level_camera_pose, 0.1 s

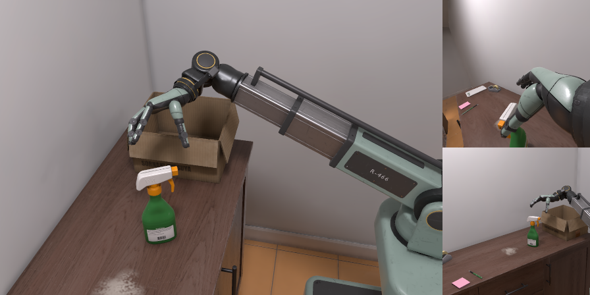R -139 527 716, 0 62 -78, -92 -31 -24, 96, tips 15 -12 123, 21 106 124, 4 106 125, -13 107 122. Camera 802, 0 61 79, 100 0 0
R465632429500562422408469476096t500500500i500500500m500500500r500500500

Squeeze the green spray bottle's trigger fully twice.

R462636433496567426409467475096
